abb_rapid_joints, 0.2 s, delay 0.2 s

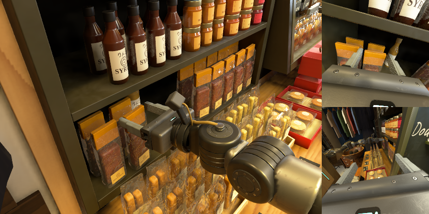R joints 73 42 -35 118 -46 20 -87, 480 -76 260, 6 100 -7, 100 -6 5, 110. L joints 68 88 -65 90 -8 -7 -90, 632 671 159, 99 8 -9, 8 -100 0, 71. Torso joints 522. Camera 266 942 476, 61 -57 -55, -71 -71 -4
T_ROB_R: MoveAbsJ [72.5,42.3,-35.1,117.5,-46.0,20.3,-87.3], vmax, fine, tool0;
T_ROB_R: g_MoveTo 110.0;
T_ROB_L: MoveAbsJ [68.1,87.6,-64.9,90.3,-8.3,-7.2,-90.4], vmax, fine, tool0;
T_ROB_L: g_MoveTo 71.0;
Set_torso [521.5];

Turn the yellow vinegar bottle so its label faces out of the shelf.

T_ROB_L: MoveAbsJ [68.2,87.5,-64.9,90.3,-8.4,-7.2,-90.4], vmax, fine, tool0;
T_ROB_L: g_MoveTo 31.0;
